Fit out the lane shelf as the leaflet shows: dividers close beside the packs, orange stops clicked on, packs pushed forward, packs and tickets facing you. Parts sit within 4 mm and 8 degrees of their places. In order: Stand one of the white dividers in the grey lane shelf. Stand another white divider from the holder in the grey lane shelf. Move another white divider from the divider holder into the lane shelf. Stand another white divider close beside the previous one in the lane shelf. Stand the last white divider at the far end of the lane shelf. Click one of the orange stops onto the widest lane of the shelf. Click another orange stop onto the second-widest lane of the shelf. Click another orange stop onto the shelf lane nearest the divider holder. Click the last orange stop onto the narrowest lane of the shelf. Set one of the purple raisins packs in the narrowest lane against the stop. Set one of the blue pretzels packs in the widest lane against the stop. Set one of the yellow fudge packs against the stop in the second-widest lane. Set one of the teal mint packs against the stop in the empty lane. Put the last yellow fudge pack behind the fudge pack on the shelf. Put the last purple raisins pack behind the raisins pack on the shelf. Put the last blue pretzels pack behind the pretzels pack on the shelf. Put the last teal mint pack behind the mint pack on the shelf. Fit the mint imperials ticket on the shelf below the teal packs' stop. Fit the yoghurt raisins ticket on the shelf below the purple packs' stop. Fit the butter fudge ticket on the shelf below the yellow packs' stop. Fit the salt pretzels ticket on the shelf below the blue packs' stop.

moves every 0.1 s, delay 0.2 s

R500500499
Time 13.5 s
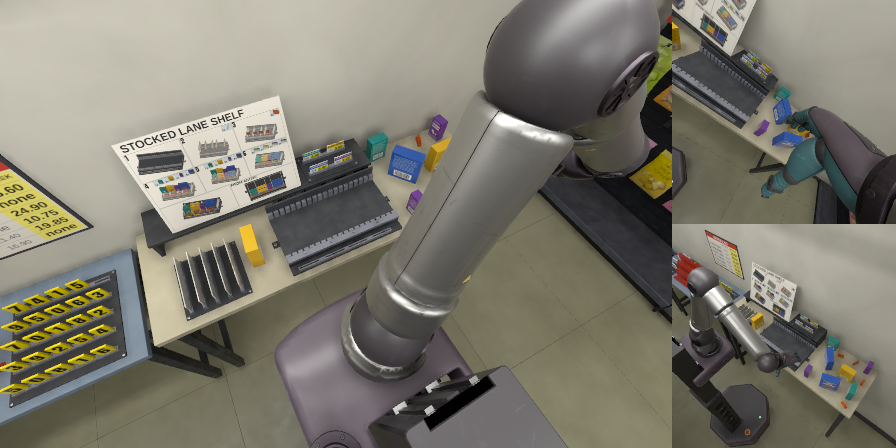C559 R588641358500600500453500588096t515488623i521606624m504606625r487607622l472604602e541537305

hold
Ri501500500r500489501l500498501
Ri502500500m501500500r500458494l502476507
Rm502500500r502436467l506446496
Rm502500500r503448447l507438468
R499499500i501500500r502475456l504461454
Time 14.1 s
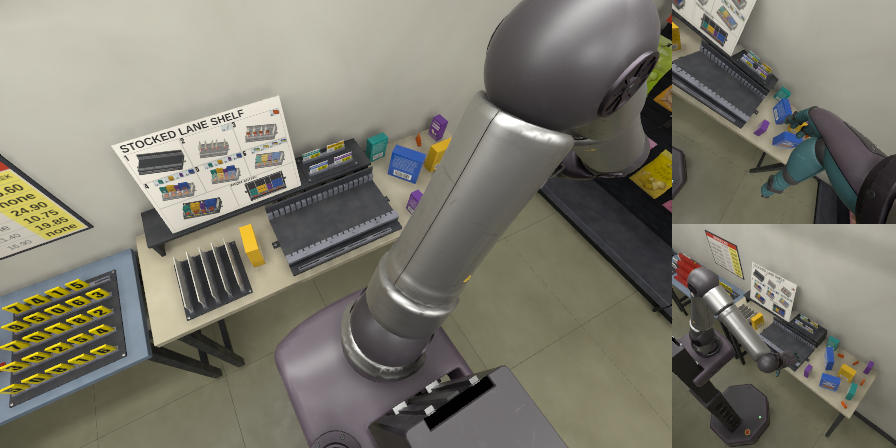C559 R588642358500600500453500588096t515488623i522605624m504606625r487579621l473590608e542537305

Rl502488462
hold
R499500499t500501500i500499500m500499500r500501495l501500494
R493502498500499500500t500512501i500485501m500488500l500500498
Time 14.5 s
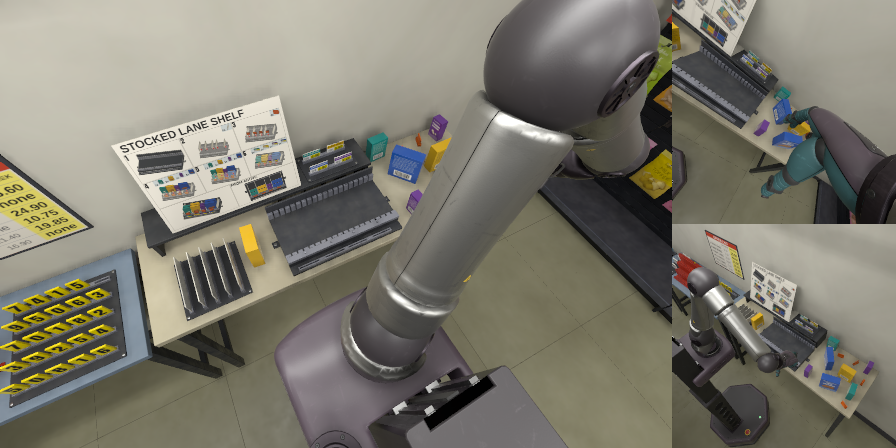C559 R588641358500600500453500588096t515488623i524605624m506606625r490539571l478539563e542537305

R484505497500497500500i500485501
R469510495500493500500t500515501i500487500m500488500
R455515494500490500500t500513500i500489500m500488500
R444519492500488500500t500514500i500488500m500488500
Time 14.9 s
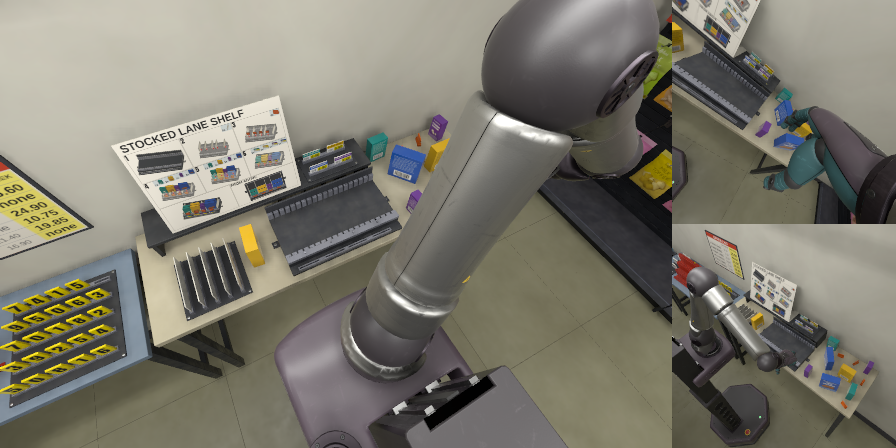C559 R585643357500600500451500587080t515499624i524591625m506596625r490540567l478539560e541536305

R438521492500486500500t500513500i500488500m500488500
R435522491500486500500t500512500i500488500m500488500
R434522491500485500500t500510500i500488500m500488500
R434522491500486500500t500509500i500488500m500488500
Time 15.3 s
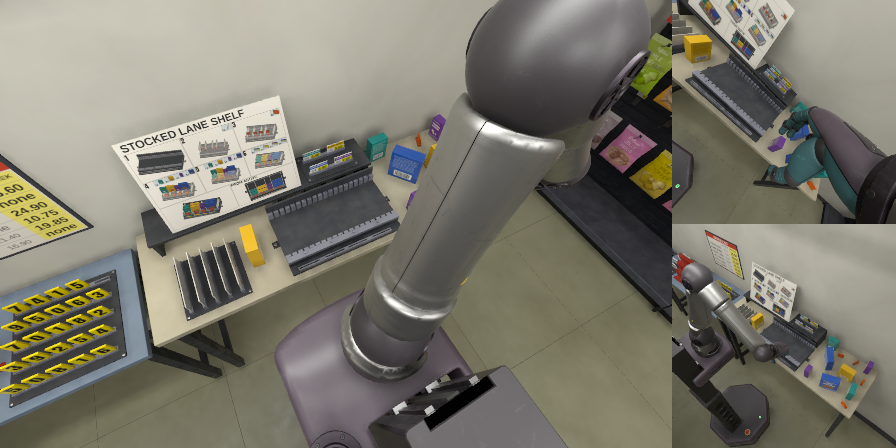C559 R566649355500600500439500579050t515514624i524578625m506581625r490540567l478539560e537534302

R434523490500485500500t500509500i500489500m500488500
R435523491500486500500t500510500i500494500m500489500
R435523491500485500500t500508500i500496500m500494500
R435522491500486501500t500504500m500496500
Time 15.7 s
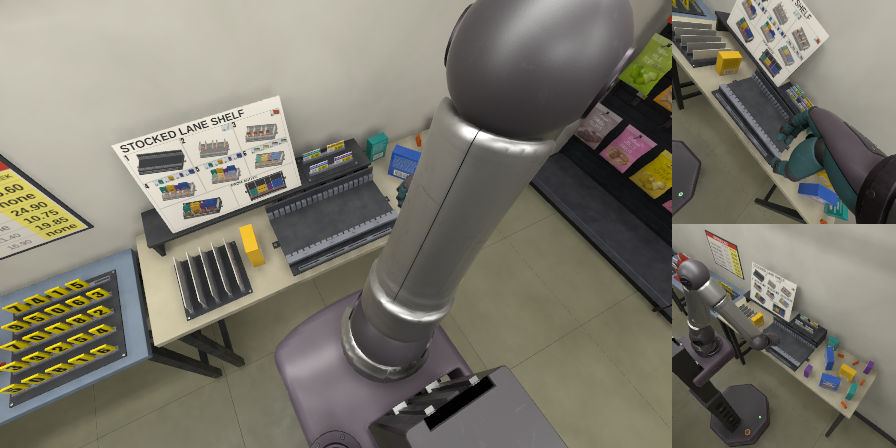C559 R544657352501600500426501567024t515526624i524563626m506566626r490540567l478539560e533533300

R434522490500485501500t500500499
R434523490500486501500t500505499i500497499m500496499r500500499l501500499
R435523490501485500500t500501500i500499500m501500500l501500500
R435523491501486500500
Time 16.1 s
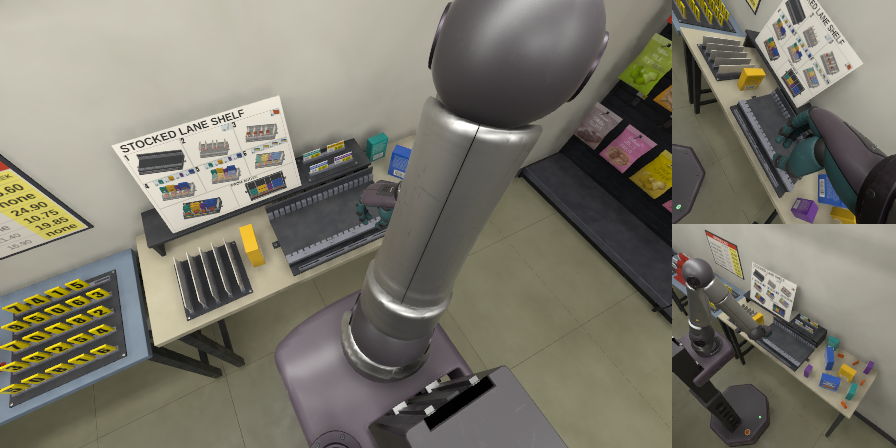C559 R521665349500600499415501553015t515531624i524561626m506561626r490540567l478539560e531534303

R435522491501486500500i500501500m500501500
R435522491500486501500i500501500
R435522491500485501500
R435522491500485501500
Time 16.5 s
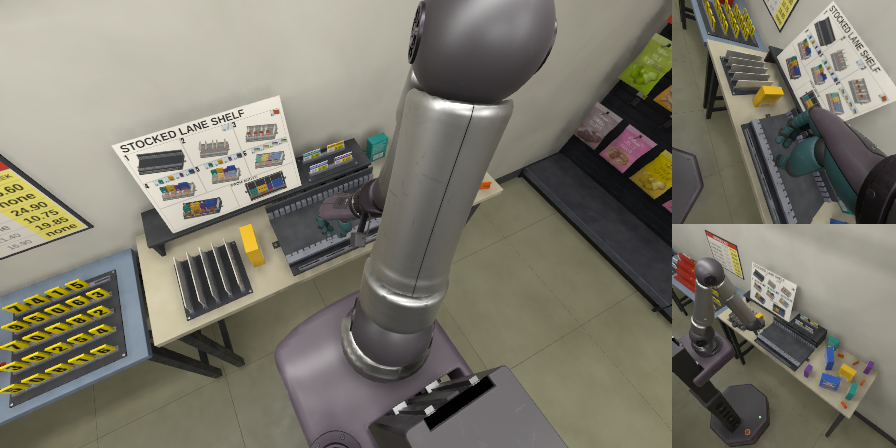C559 R498673346501600500407501538013t515533624i524560625m506561625r490540566l479539559e529537312

R434522491500485501500
R435522491500486501500
R435522490501486501500e454524528
R435522490501486500500e440522518
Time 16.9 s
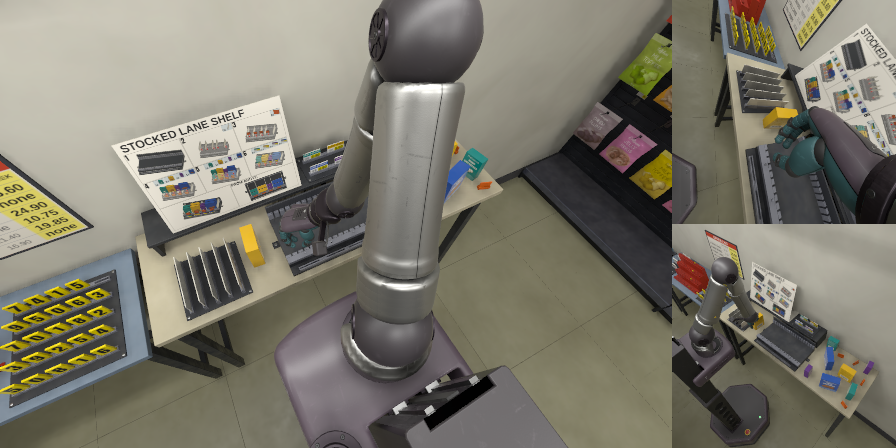C559 R475681343500600499402501521013t515532624i524561625m506560625r490540566l479539559e522544326

R435522490501486500500e437523512
R435522490500486500500e445525512
R435522490500485501500e456529514
R436522491500485501500e463532516
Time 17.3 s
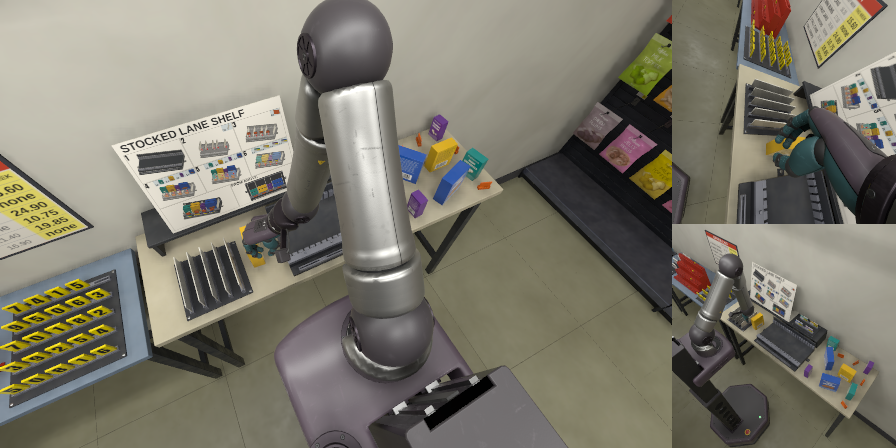C559 R453689340501600500400501504013t515532624i524561625m506560625r490540566l479539559e505552334

R436522491500485501500e467534516
R436522492501486501500e465535512
R435521492501486501500e461535506
R435521491501486501500
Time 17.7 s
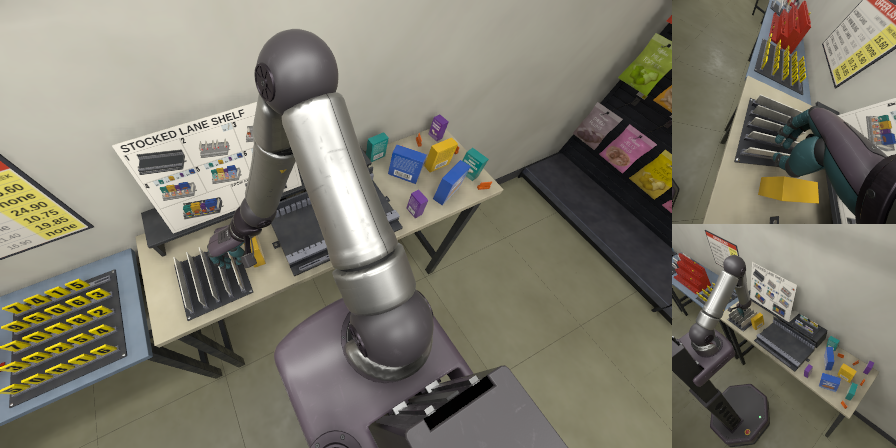C559 R430698337501600499401501486013t515532624i524561625m506560625r490540566l479539559e490563339

R435521491500486500500
R438521491500486500500
R442520492500487500500
R452516493500489501500
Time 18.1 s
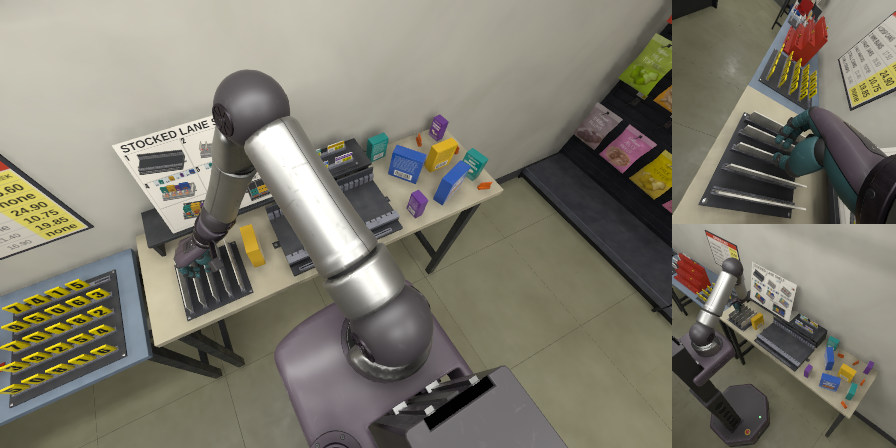C559 R407706334501600500405501469013t515532624i524561625m506560625r490540566l479539559e474574338

R464512495500492501500
R478507497500495501500
hold
hold
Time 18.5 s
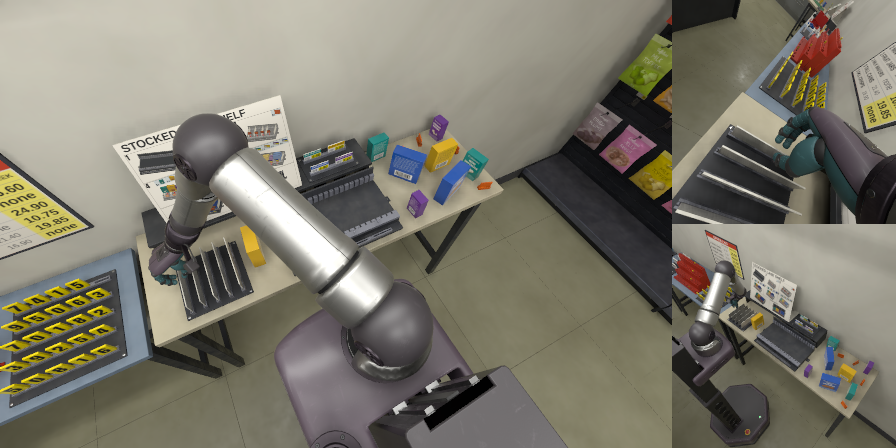C559 R391711332501600499410500457013t515532624i524561625m506560625r490540566l479539559e459585330

hold
hold
hold
hold
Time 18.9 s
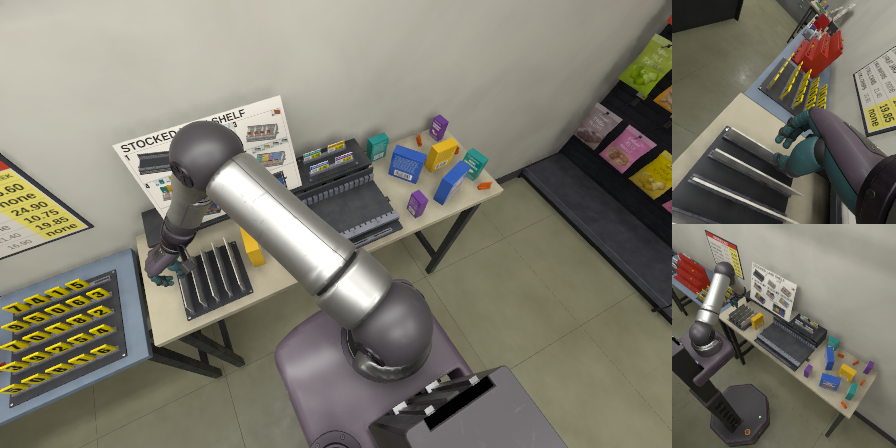C559 R389712332500600500410500456013t515532624i524561625m506560625r490540566l479539559e457587329

R502498499
hold
hold
R502499500
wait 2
R502505501e496506498
R502512502501500500500
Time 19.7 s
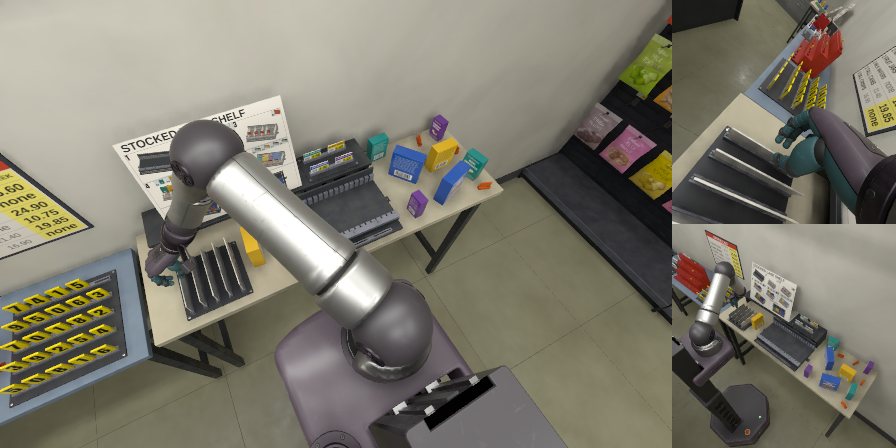C559 R389712332500600500410500456013t515532624i524561625m506560625r490540566l479539559e458586329

R501519502
R501521501
R501520501
R502517500t500505500i500495500m500495500
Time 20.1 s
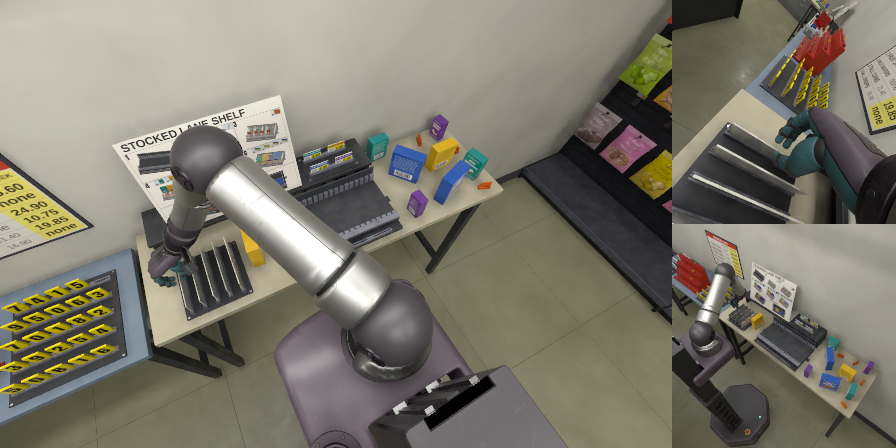C559 R389716333500600500410501456013t515532624i524561625m506560625r490540566l479539559e456589329

R502511500
R501505500t500505500i500495500m500495500
R501501500t500505500i500494500m500495500
Rt500504500i500495500m500495500
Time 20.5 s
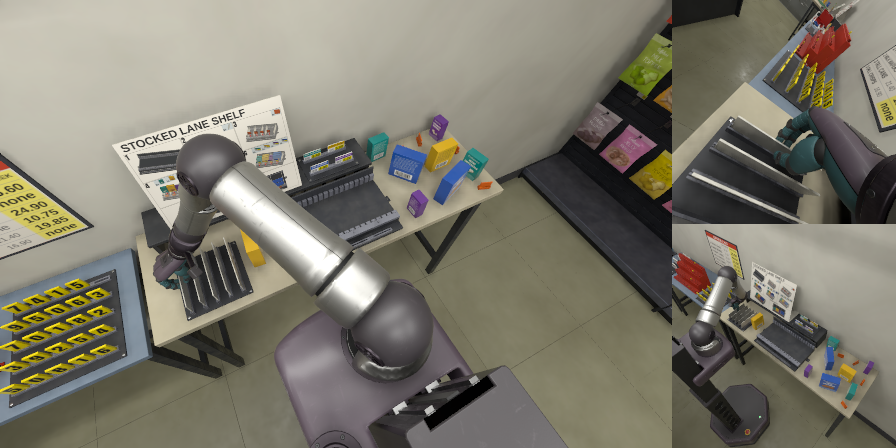C559 R389722333500600500410501456005t515536624i524557626m506556625r490540566l479539559e456595331

Rt500505500i500495500m500499500
Rt500504498i499498498m500498498
Rt501509496i498496497m500496497r500500498l500500498
Rt501513494i498494496m499494496r500500497
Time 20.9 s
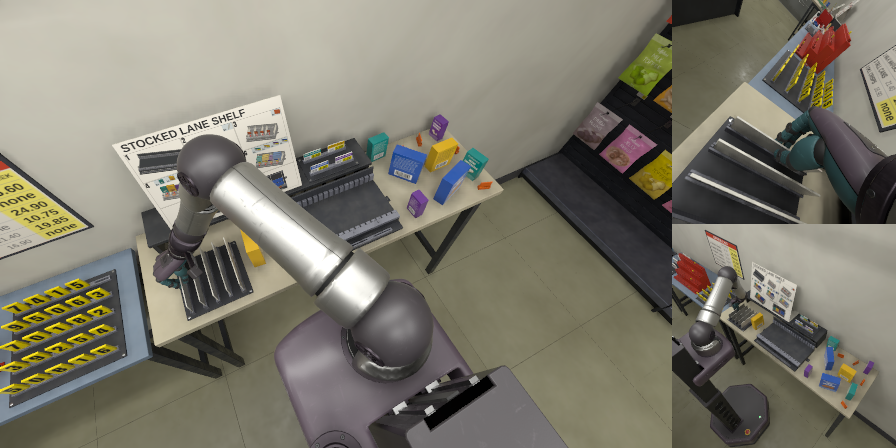C559 R389722333500600500410500456000t515538625i524553627m506554626r490540566l479539559e456595331

Rm499494497l501500497
Rt501511496r500500497l501501497
Rr500500497
R501497499l500500498
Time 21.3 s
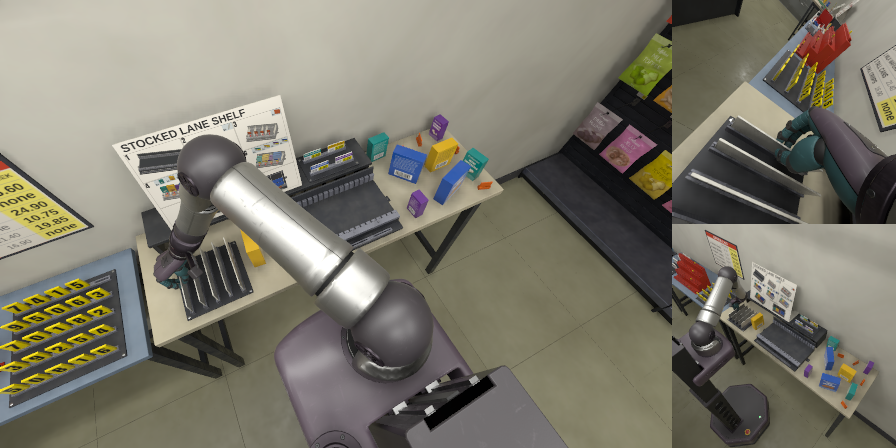C559 R389722333500600500410501456000t515540624i524554625m506554625r490540563l479539557e456595331

R501491499t502511496r500500497l500500498
R502483499
R502473500r500501497l500501498
R503466501
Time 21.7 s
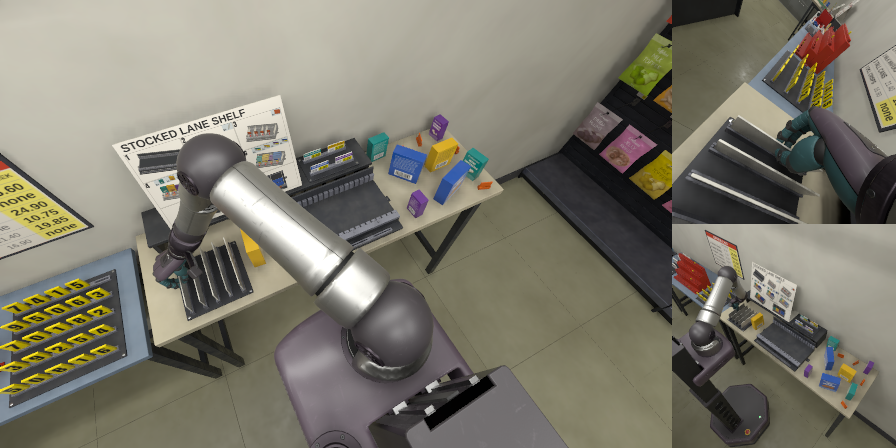C559 R389721333500600500410500456000t515540624i524553625m506554625r490540560l479540554e456595331

R510460505e509466492
R520457510r500501498l500501498e516462496
R535463519499501501500e525465505
R547472526
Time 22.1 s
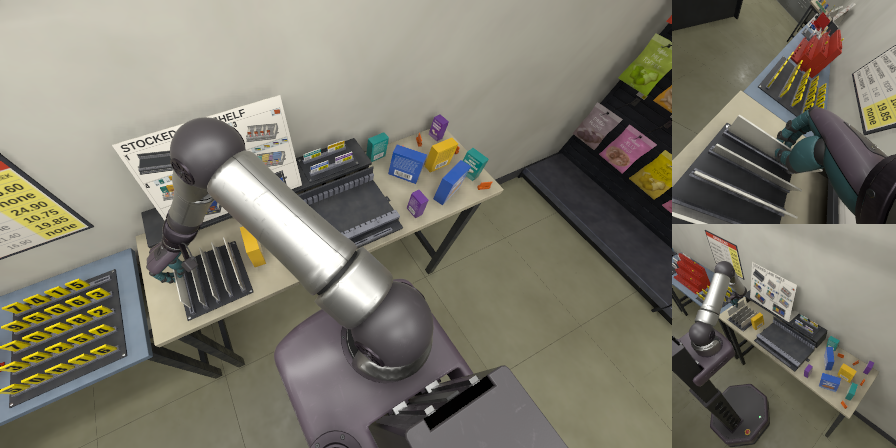C559 R391710334500600501410500456000t515540624i524553625m506554625r490541558l479541552e458586329

R554480531499501501500r500502499
R556483531
R557484531e533481515
R557484531499500501500e532482512
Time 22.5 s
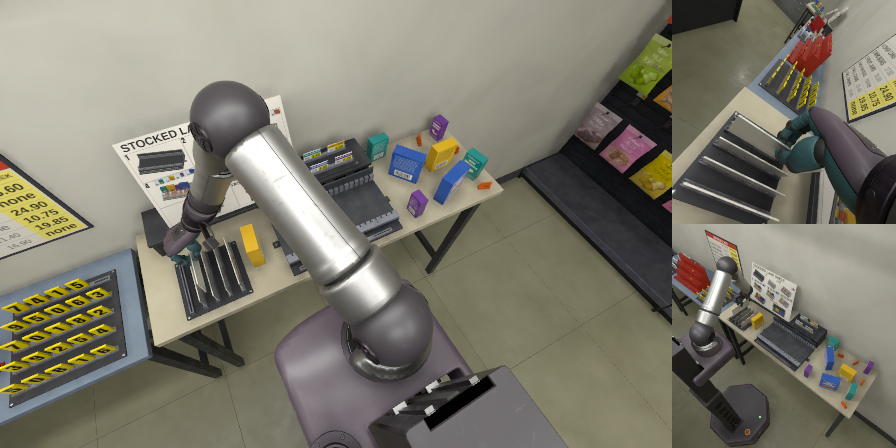C559 R406700343499600500410499457000t515540624i524553625m506554625r490542556l478541551e468574332

R557483531
R556483532499501501500
R557483532
R557484532e529489507
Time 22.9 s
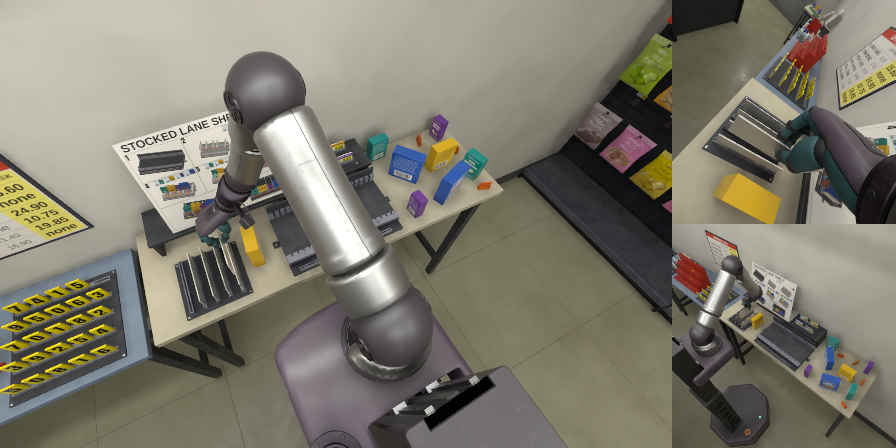C559 R425694353498600499410497457000t515540624i524553625m506554625r490543556l478541551e480568337

R557484531500500501500e527490506
R556486531499501501500
R553495530
R548508527
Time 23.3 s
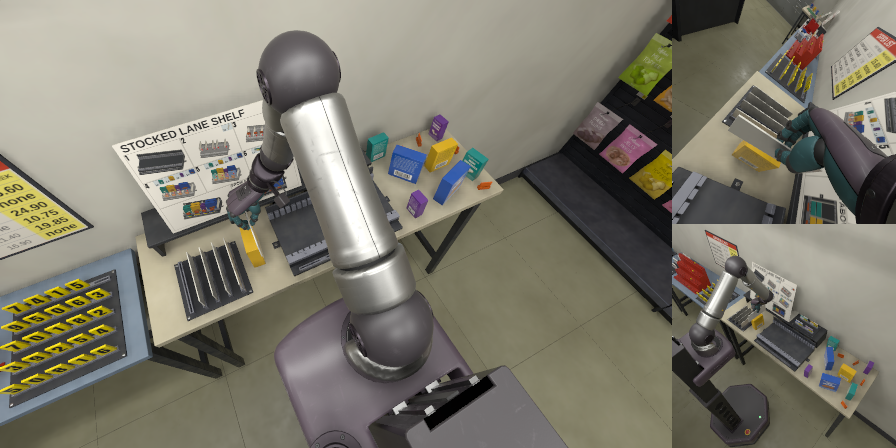C559 R444689365497600499409496458000t515540624i524553625m506554625r490543556l478541551e491564340

R533527518500500500500
R518539510e504530523
R506539502e498530520
R502530500e497524514
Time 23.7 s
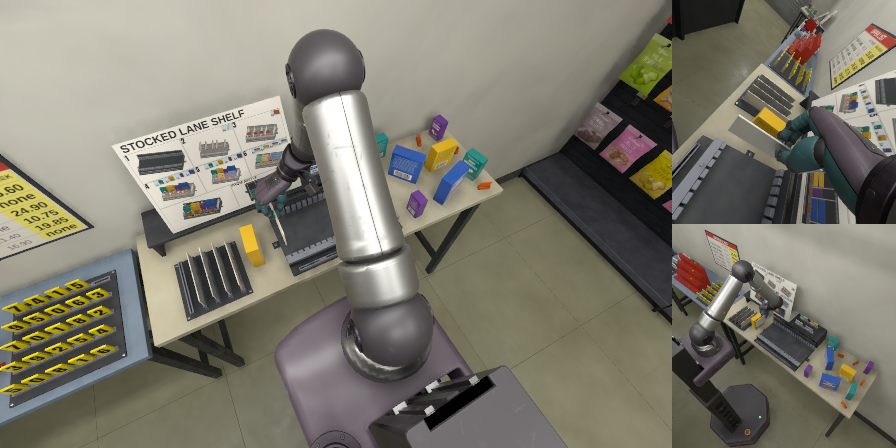C559 R459693373496600498409496459000t515540624i524553625m506553625r490543556l478541551e498566345

R501516499e499514508
R501507499e499507504
hold
hold
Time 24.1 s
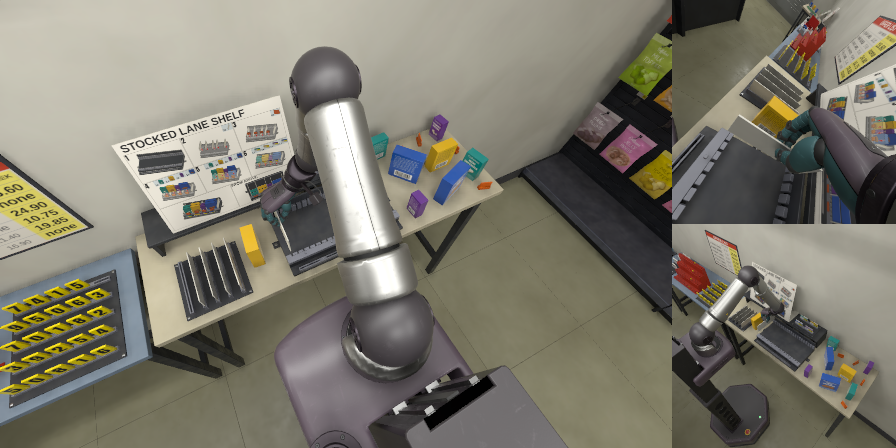C559 R460703373496600498409496459000t515540624i524553625m506554625r490543556l478541551e498574350

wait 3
R500506499503498500500
R499513499506497500500
R499516499
R500514500
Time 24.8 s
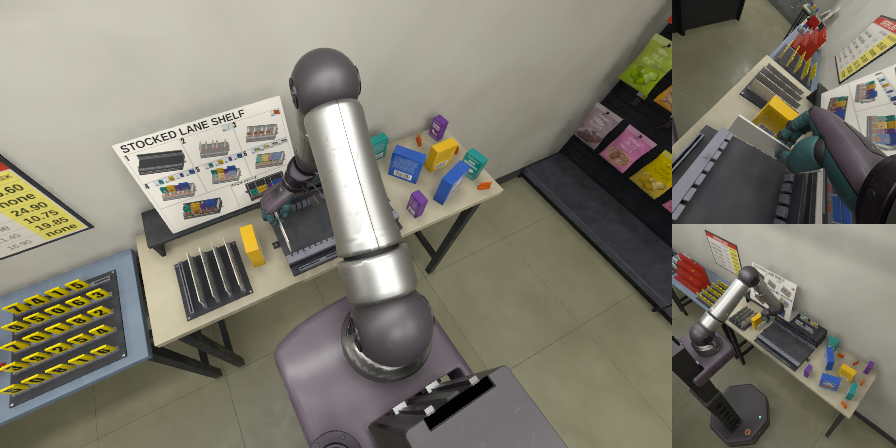C559 R459704374496600499409496458000t515540624i524553625m506554625r490543556l478541551e498575351

R500511500
R500510501
R500509502501501501500
R500510502
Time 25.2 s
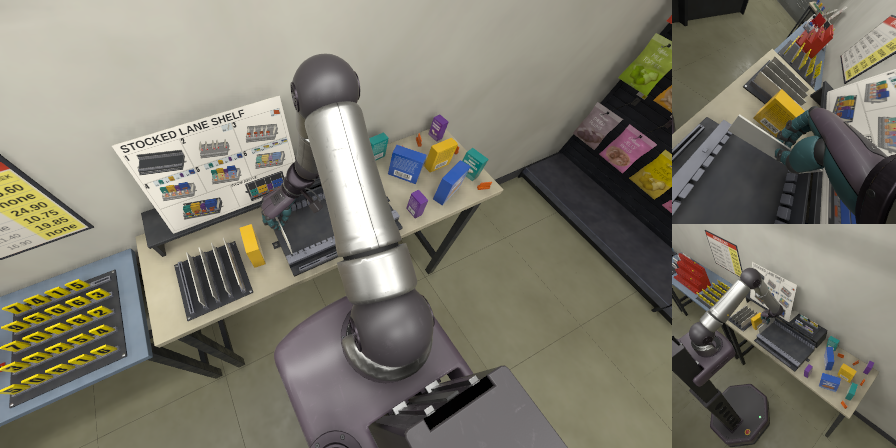C559 R459709374496600503410498456000t515540624i524553625m506554625r490543556l478541551e498578353

R500509502500500500500
R500509501500498500500
R500509500499499499500
R501509500498500499500
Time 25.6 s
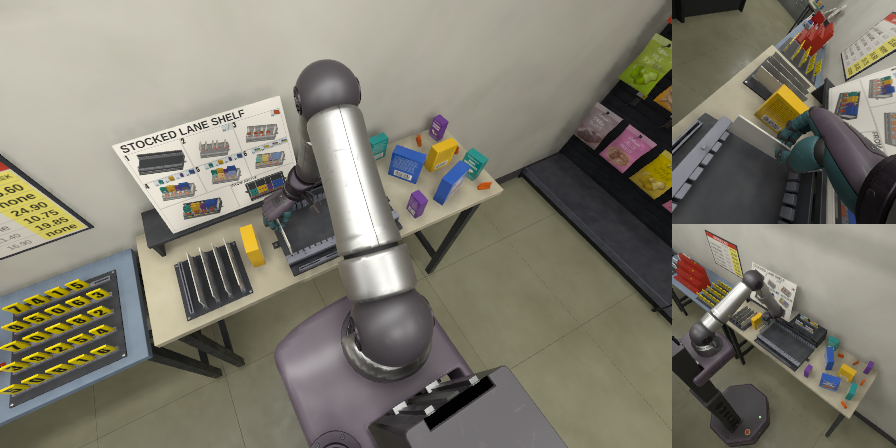C559 R459713375496600504410498457000t515540624i524553625m506554625r490543556l478541551e498581354

R501508499
R501506499
R501503499
hold
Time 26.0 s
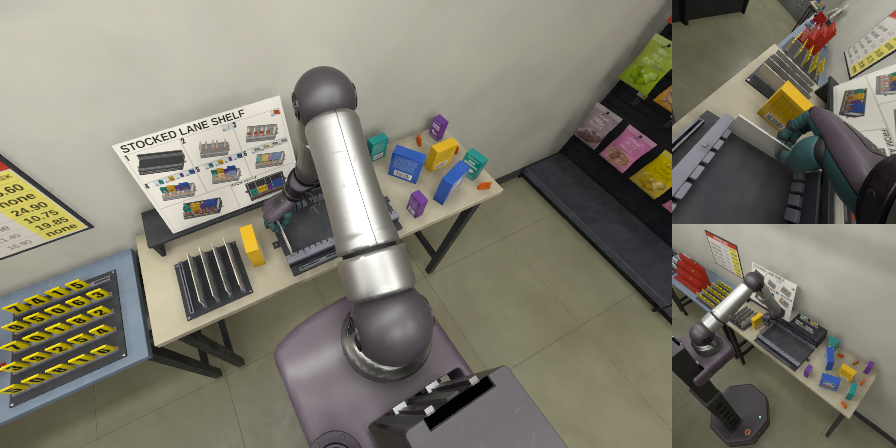C559 R459716375497600502410498456000t515540624i524553625m506554625r490543556l478541551e497585356

hold
Rt500506498i499497499m500497499
R501499499t501500500i500499500m500499500
Rt500498500i500502500m500502500
R501498500t500496500i500504500m500504500
Rt500496500i500505500m500505500
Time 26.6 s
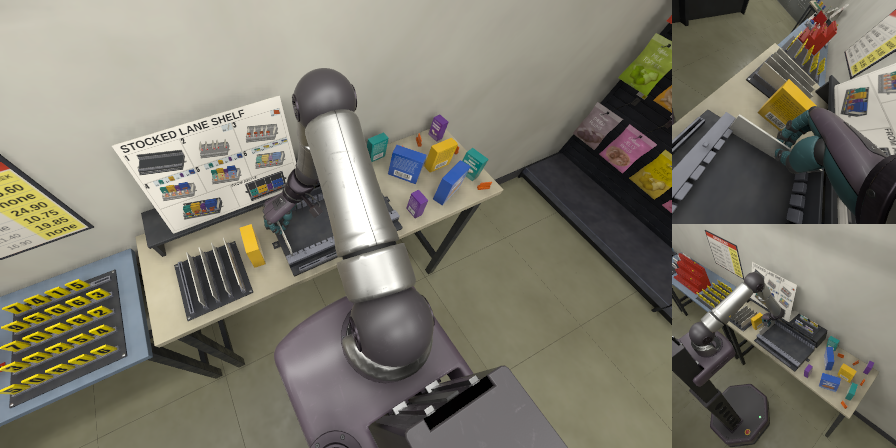C559 R459717375497600502410498456000t515539624i524554625m506554625r490543556l478541551e497585356

Rt500497500m500504500
Rt500498500i500503500m500503500r500499502l501498503
Rr500498506l500498505
Rt500499500r500498505l500499504
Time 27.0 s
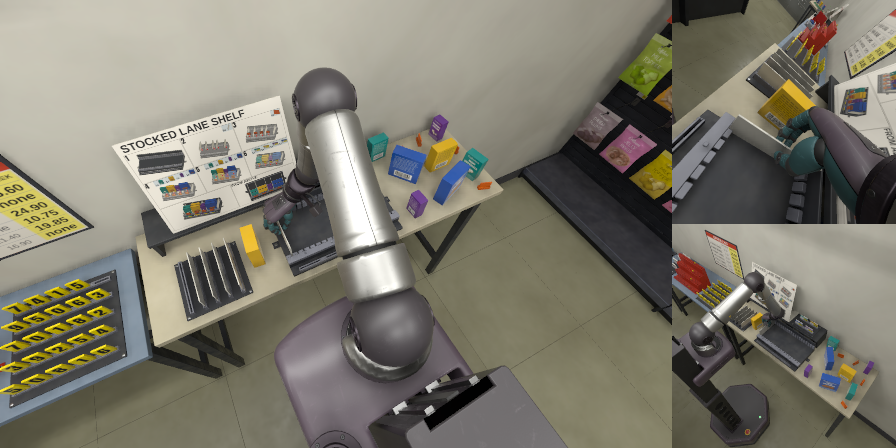C559 R459716375497600502410498456009t515535624i524558625m506559625r490543556l478541551e498585356

Ri500501500r500497504l500499506
Rr500498503
R500500498m500501500r500499503
hold
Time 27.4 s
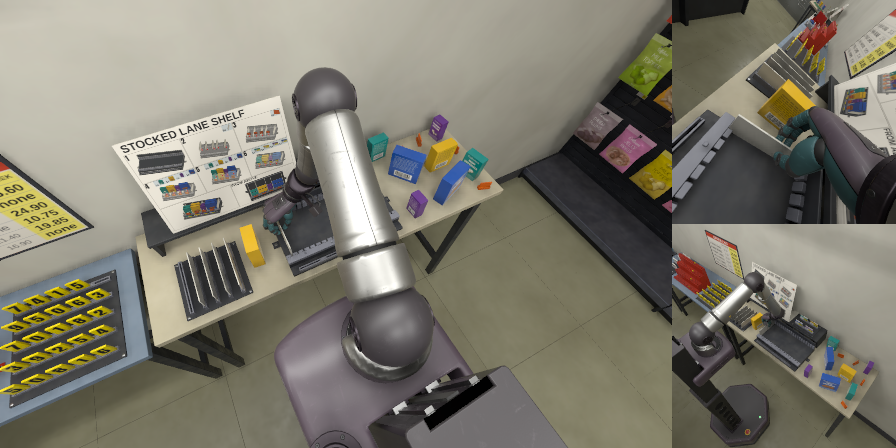C559 R459716375497600502410498456011t515534624i524560625m506560625r490540561l478539556e498585356

Rr500500502
Rr500500502
Rr500501501
Rr500501501
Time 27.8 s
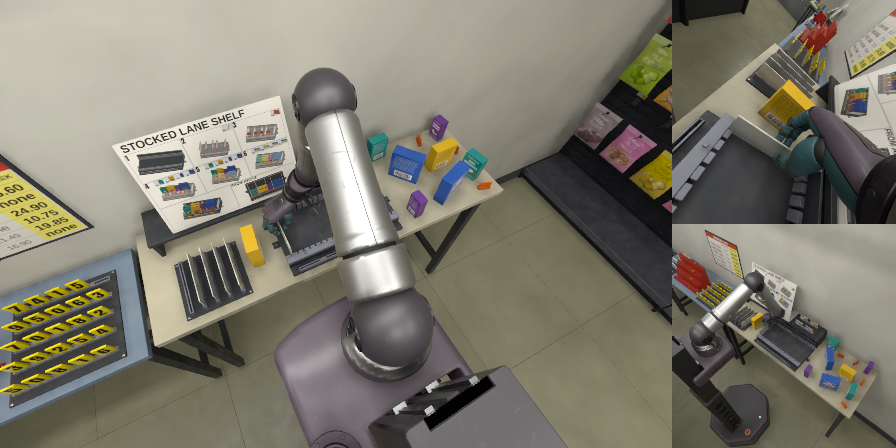C559 R459717375497600502410498456012t515534624i524561625m506561625r491539565l478539559e497585356

hold
R501493499e495497497
R501483499
R499469498
R496455496t500499500
R485455489
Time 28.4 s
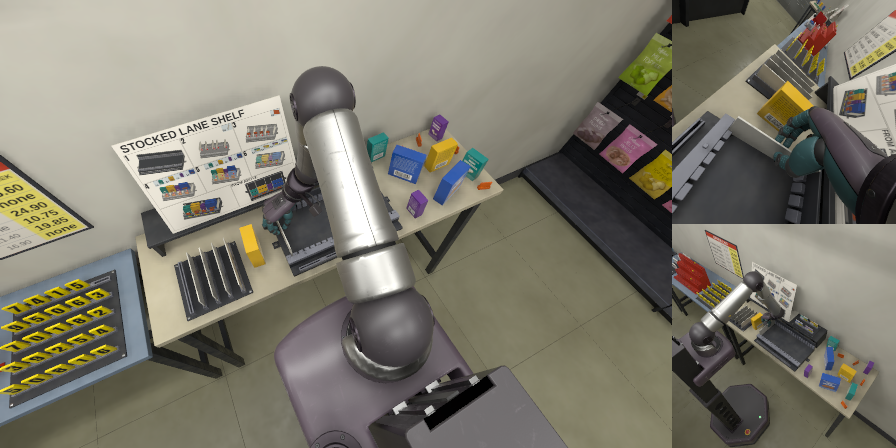C559 R459714374497600502410498456012t515534624i524561625m506561625r491540566l478539559e497583355

R468468478499500499500
R452486469e473488481
R443500464e467499485
R441507463e466505487
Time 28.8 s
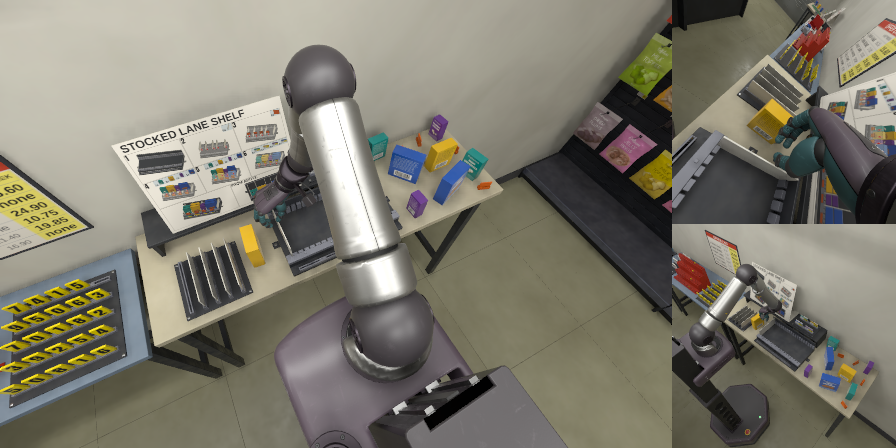C559 R454701372497600502410498456013t515533624i524561625m506561625r491540566l478539559e495572348

R442509462500500499500
R442509462
R442509462
R442509462500500500500e466513484
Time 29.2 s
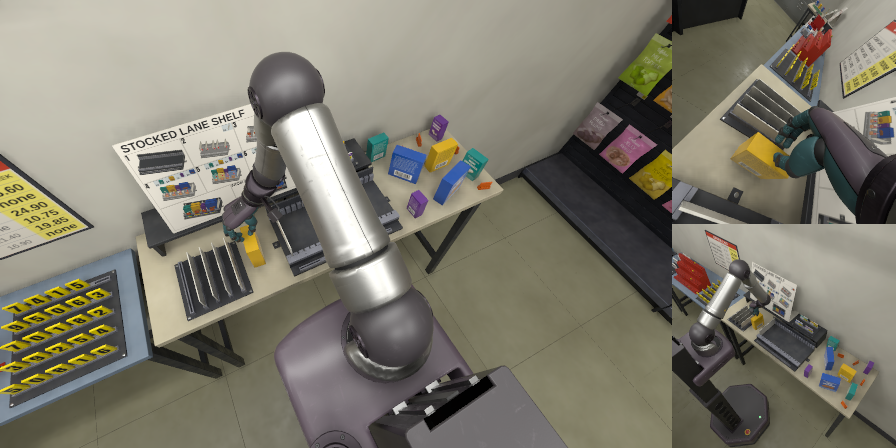C559 R434702359498600501410499456013t515533624i524561625m506561625r491540566l478539559e484572343

R442509462e463515481
R445510464499500500500
R449513467
R461517475500500500500
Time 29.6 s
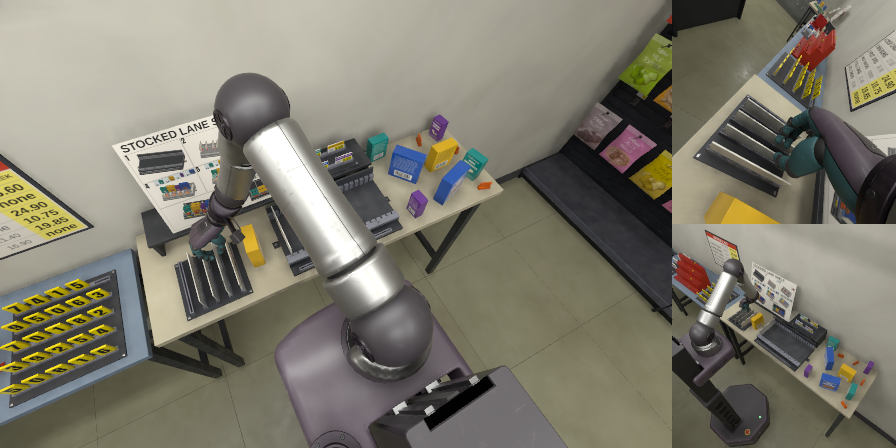C559 R413705346499600501410500456013t515533624i524561625m506561625r491540566l478539559e472576338

R476521484
R490518492
R498511497
hold
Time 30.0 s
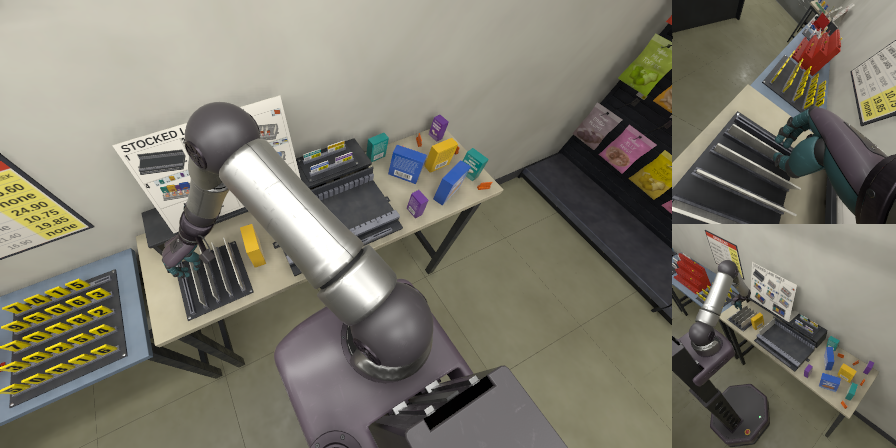C559 R399711337500600500410500456013t515533624i524561625m506561625r491540566l478539559e463584333

hold
hold
R501507500
R502515501
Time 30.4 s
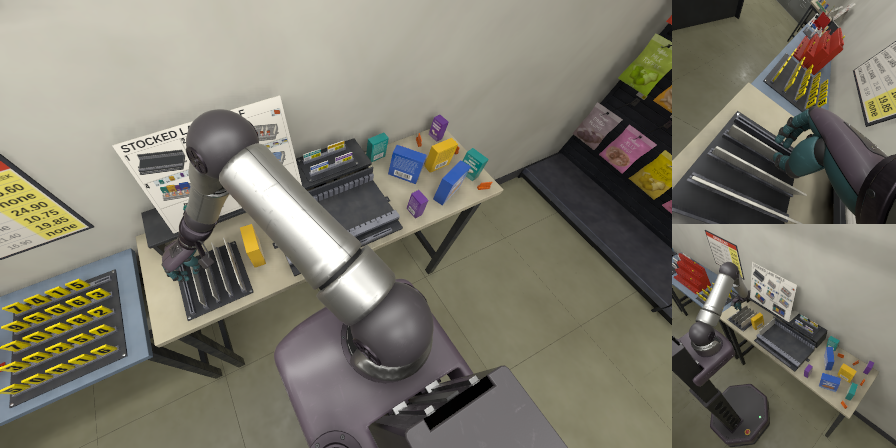C559 R397714336500600500410500456013t515533624i524561625m506561625r491540566l478539559e462586334

R502521501
R502520500t500504500i500496500m500496500
R501513500e496513501
R502507500i500496500m500496500
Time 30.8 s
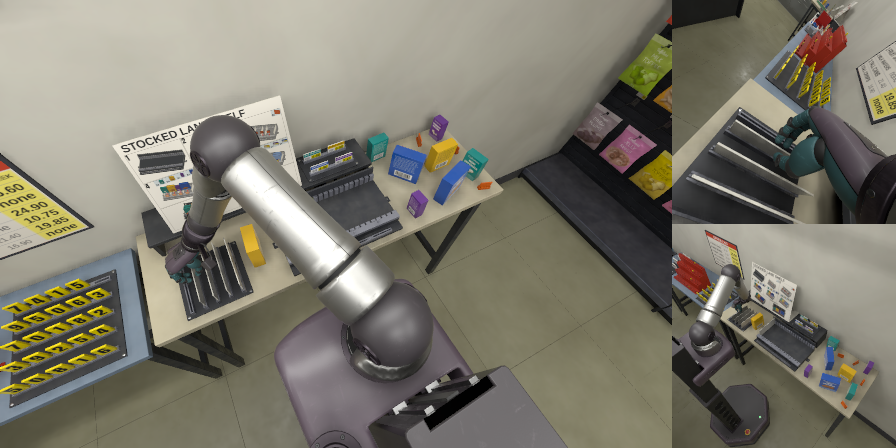C559 R398720337500600500410500456013t515533624i524561625m506561625r491540566l478539559e461590335

R501502500500500500500t500503500i500496500m500495500
Rt500503500i500496500
R501499499i500495500m500495500
Ri500495500m500496500
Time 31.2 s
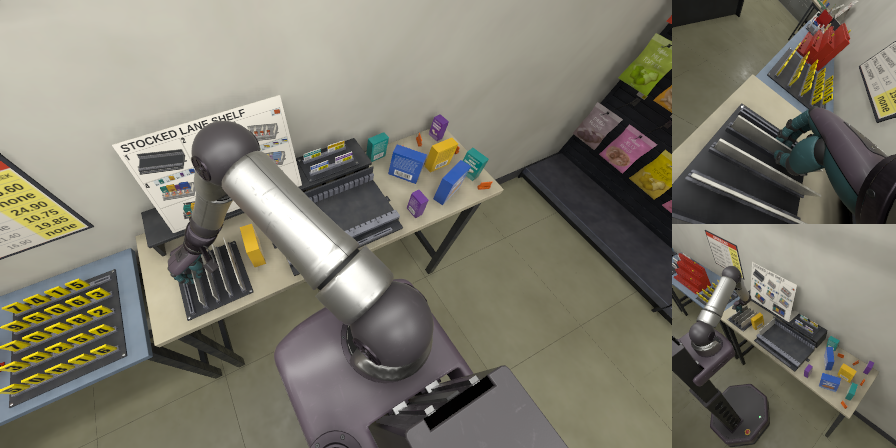C559 R398722337500600500410500456003t515537624i524555625m506555625r491540566l478539559e461593336

Rt501503499i499499499m500498499
Rt501509497i498498498m500497498r500500497l501501498
Rt502513495i498496497m500496496
Rt501512496l501501497
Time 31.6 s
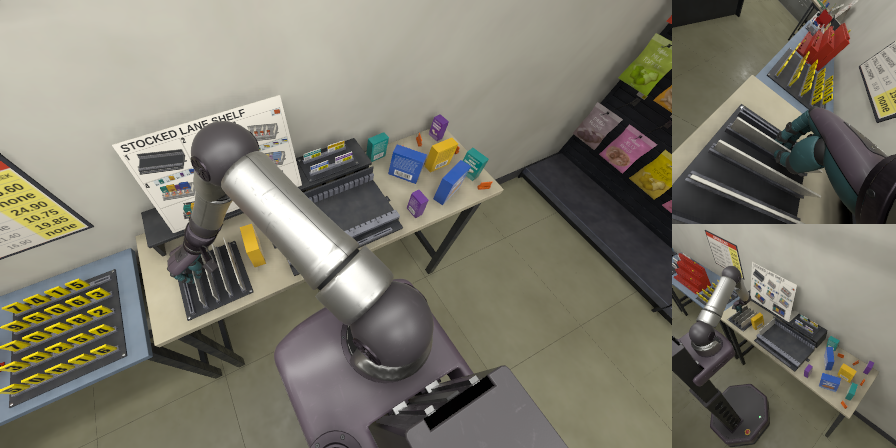C559 R398722337500600500410500456001t515537624i524553626m506553626r491540566l478539559e460593336

Ri499494498m500494497r500500497
R501497500l500500498
R501490500r499500497l500500498
R502481500r499500497l500500498
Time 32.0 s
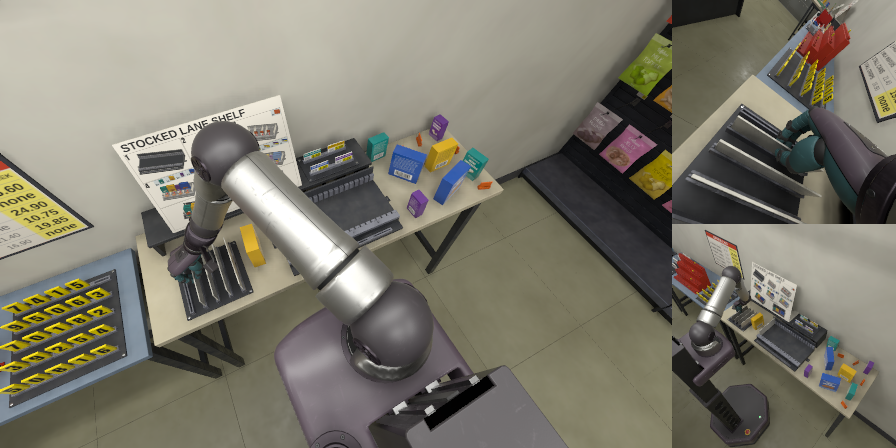C559 R398722337500600500410500456000t515540623i523554625m507554625r491540562l479540556e461593336

R502470499
R502461499r500501497l500501498
R503449500
R507441503e511453479
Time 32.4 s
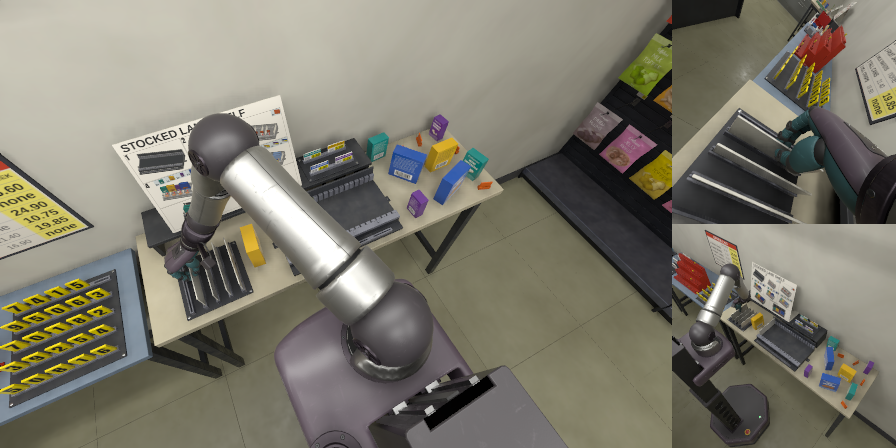C559 R398715337500600500410500456000t515539624i523553625m507553625r490540559l479540554e462589334

R521444511r500501499l500501498e519454485
R536454519e526461494
R551472528499501501500e532473508
R559485532i499495498r500501499
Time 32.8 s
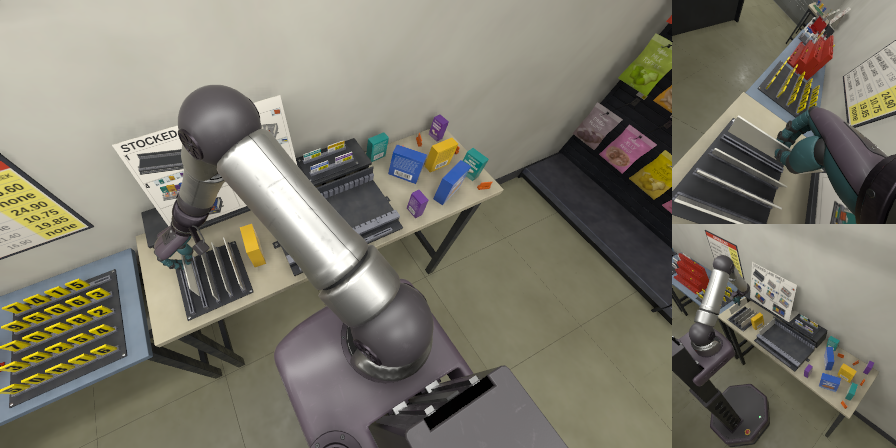C559 R401697339500600501410500456000t515539624i523553625m507553625r490541557l478541551e466574329

R563495535
R563498535
R563498535499501501500e531496518
R563498534
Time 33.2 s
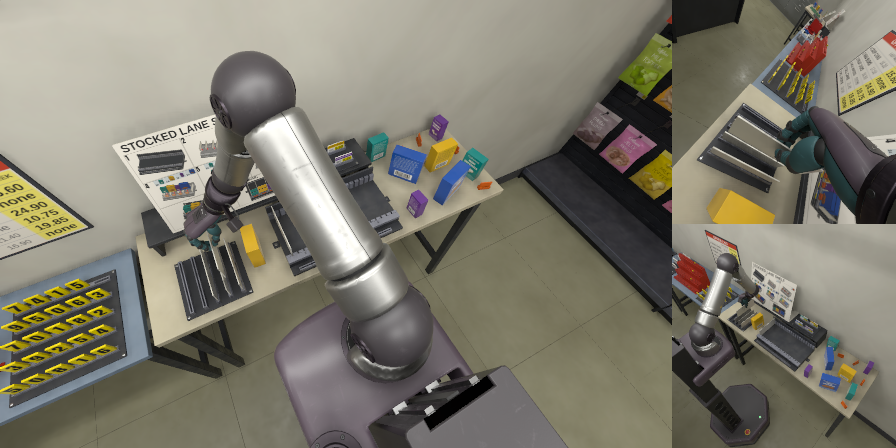C559 R421692350499600500410499457000t515539624i524553625m507553625r490542556l478542551e477566333

R564498534
R564498535
R564498535500500501500e528502515
R563499535
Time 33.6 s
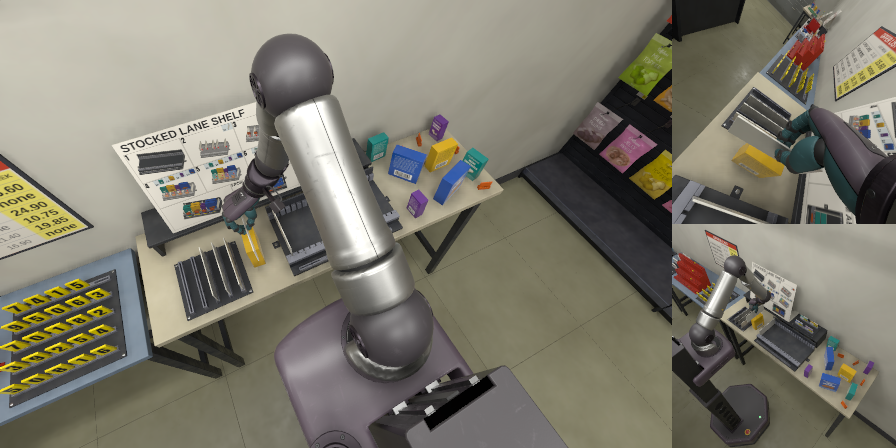C559 R442691362497600499409497458000t515539624i524553625m507553625r490542556l478542551e489564339

R563500534499501501500
R561503533
R553515529
R542527523e516527523
